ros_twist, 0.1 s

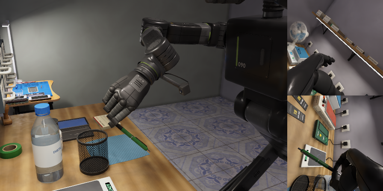R 632 106 156, 55 -29 -78, 55 83 8, 0, tips 18 36 106, 19 54 108, 6 45 62, -10 43 56, -22 42 51. L 496 209 477, 90 -40 -17, -41 -90 -10, 96, tips 15 12 123, 21 -106 124, 4 -106 125, -13 -107 122, -28 -104 102. Camera 797 669 433, -39 -86 -33, -91 41 1

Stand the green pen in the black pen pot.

right_twist: {linear: {x: 0.050, y: -0.072, z: 0.104}, angular: {x: -0.36, y: -0.50, z: -0.01}}
right_gripper: {position: 0.000}
right_thumb: {thumb_x: 0.000, thumb_y: 0.000, thumb_z: 0.000}
right_index: {index_x: 0.000, index_y: 0.000, index_z: 0.000}
right_middle: {middle_x: 0.000, middle_y: 0.000, middle_z: 0.000}
right_ring: {ring_x: 0.000, ring_y: 0.000, ring_z: 0.000}
right_little: {little_x: 0.000, little_y: 0.000, little_z: 0.000}
left_twist: {linear: {x: 0.000, y: 0.000, z: 0.000}, angular: {x: 0.00, y: 0.00, z: 0.00}}
left_gripper: {position: 0.096}
left_thumb: {thumb_x: 0.000, thumb_y: 0.000, thumb_z: 0.000}
left_index: {index_x: 0.000, index_y: 0.000, index_z: 0.000}
left_middle: {middle_x: 0.000, middle_y: 0.000, middle_z: 0.000}
left_ring: {ring_x: 0.000, ring_y: 0.000, ring_z: 0.000}
left_little: {little_x: 0.000, little_y: 0.000, little_z: 0.000}
